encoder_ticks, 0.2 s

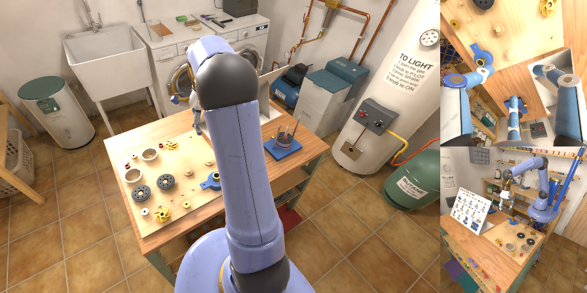R joints 7 29 -9 86 5 66 32, 546 -115 220, -1 0 -100, 66 -75 -1, 75, tips 0 -46 146, 40 23 146, -39 22 146. Torso joints 592. Base. Head -29 49. Camera 9 114 754, 58 -32 -75, -48 -88 0
2129,2374,1949,3024,2101,2804,2415,75,0,-46,146,40,23,146,-39,22,146,592,0,0,2048,1723,2602

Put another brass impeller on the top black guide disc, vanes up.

2092,2423,1971,2951,2099,2821,2425,75,0,-46,146,40,23,147,-39,23,146,592,0,0,2048,1723,2602
